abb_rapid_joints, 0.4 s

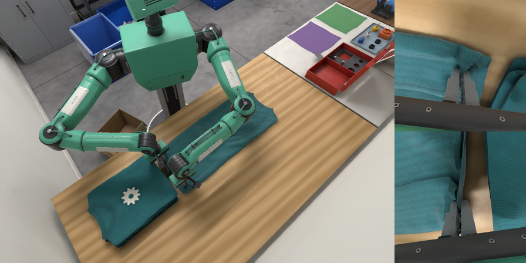R joints 84 45 -96 117 -93 77 50, 482 -144 849, -6 13 -99, 38 -91 -14, 4. L joints 77 5 -85 72 77 -90 -92, 629 -69 837, 0 0 -100, 37 -93 0, 5. Torso joints 580. Base. Camera 1010 -50 1900, -51 9 -86, 29 95 -7
T_ROB_R: MoveAbsJ [83.5,44.5,-95.6,117.2,-93.4,76.9,49.8], vmax, fine, tool0;
T_ROB_R: g_MoveTo 4.5;
T_ROB_L: MoveAbsJ [77.1,4.8,-84.8,72.0,76.6,-89.8,-91.5], vmax, fine, tool0;
T_ROB_L: g_MoveTo 4.8;
Set_torso [580.2];
Set_base [0.0,0.0,0.0];

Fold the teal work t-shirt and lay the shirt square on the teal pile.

T_ROB_R: MoveAbsJ [84.1,44.0,-95.7,117.7,-94.0,77.6,50.9], vmax, fine, tool0;
T_ROB_R: g_MoveTo 3.8;
T_ROB_L: MoveAbsJ [77.3,5.2,-84.6,72.5,76.7,-90.2,-91.3], vmax, fine, tool0;
T_ROB_L: g_MoveTo 3.6;
